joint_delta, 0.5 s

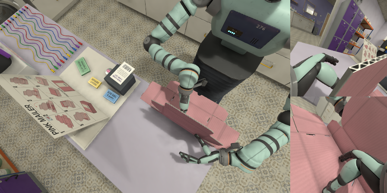R joints 54 34 -48 117 63 -102 80, 475 -33 865, 0 1 -100, 91 42 1, 81, tips 13 -11 103, 18 89 104, 4 88 105. L joints 46 33 -20 80 106 -51 45, 616 76 940, -12 -95 -29, -99 11 4, 81, tips 17 9 104, 18 -89 104, 3 -90 105. Torso joints 211. Base. Camera 698 -23 1591, -21 -26 -94, -61 79 -9

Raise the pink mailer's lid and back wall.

R500499499492502501497500t500500500i500500500m498502500 L476544474592445498556500t496507498i500500500m500500500 B500500500
